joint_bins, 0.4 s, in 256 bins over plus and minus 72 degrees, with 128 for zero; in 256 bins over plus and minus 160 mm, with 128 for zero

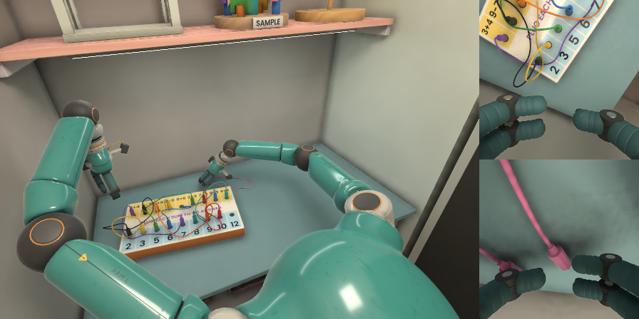R joints 109 53 -69 65 85 -53 -77, 773 -139 21, 49 32 -81, -43 90 10, 22, tips 0 -20 130, 12 19 131, -12 19 131. L joints 145 63 -84 62 108 -111 38, 603 251 268, 0 1 -100, -100 -9 0, 22, tips 0 20 129, 12 -18 130, -12 -19 130. Torso joints 301. Base. Camera -61 302 716, 67 -52 -54, -63 -78 -4

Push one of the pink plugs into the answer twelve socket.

126 127 128 128 127 130 128 45 128 128 128 128 128 128 128 128 128 128 128 128 128 128 128 128 45 128 128 128 128 128 128 128 128 128 128 128 128 128
